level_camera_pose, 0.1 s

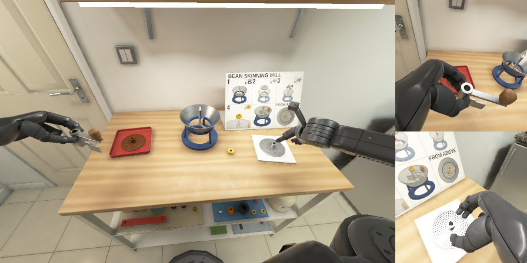R 366 438 440, -28 87 41, 85 2 53, 40, tips 15 19 124, 24 74 125, 6 75 125, -10 40 66, -21 39 60. L -340 287 291, 68 71 18, 25 0 -97, 17, tips 16 -31 124, 24 -64 125, 6 -63 125, -11 -43 56, -22 -42 51. Base. Head -20 41. Camera 550, 1 68 74, 100 -1 0
R591610360472587541585502553040t500500500i500500500m500500500r500500500l500500500 L415572323568571518525500403017t500500500i500500500m500500500r500500500l500500500 B500500500 E500500

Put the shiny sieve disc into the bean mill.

R596615361475588540586501551040 L415572323568571517525500403002t504479492i498513496m499507498l501500500
